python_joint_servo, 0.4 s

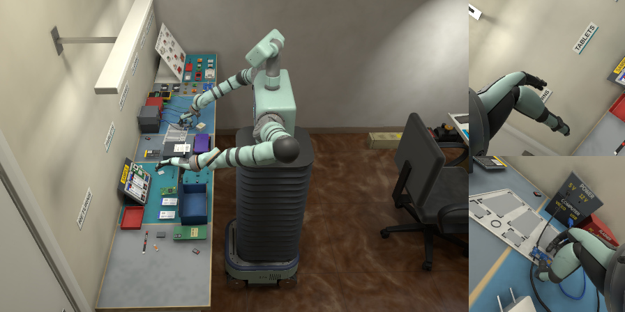R joints 15 59 -37 83 52 -36 49, 457 -411 7, 2 13 -99, 99 -14 0, 12, tips 14 22 91, 14 55 92, 6 37 54. L joints 44 124 -58 135 6 -26 112, 424 395 395, 56 6 -82, -82 17 -55, 81, tips 13 10 103, 18 -89 104, 3 -89 105. Torso joints 365. Base. Camera 186 1482 1450, -1 -75 -66, -100 1 0
right.servo_j([0.255, 1.025, -0.647, 1.446, 0.908, -0.633, 0.857])
right.gripper.move(0.012)
right.move_thumb(0.014, 0.022, 0.091)
right.move_index(0.014, 0.055, 0.092)
right.move_middle(0.006, 0.037, 0.054)
left.servo_j([0.773, 2.162, -1.012, 2.358, 0.110, -0.449, 1.957])
left.gripper.move(0.081)
left.move_thumb(0.013, 0.010, 0.103)
left.move_index(0.018, -0.089, 0.104)
left.move_middle(0.003, -0.089, 0.105)
torso.move(0.365)
base.move(0.000, 0.000, 0.000)

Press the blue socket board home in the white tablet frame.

right.servo_j([0.257, 1.029, -0.647, 1.448, 0.914, -0.634, 0.856])
right.gripper.move(0.011)
right.move_index(0.014, 0.056, 0.092)
right.move_middle(0.006, 0.036, 0.062)
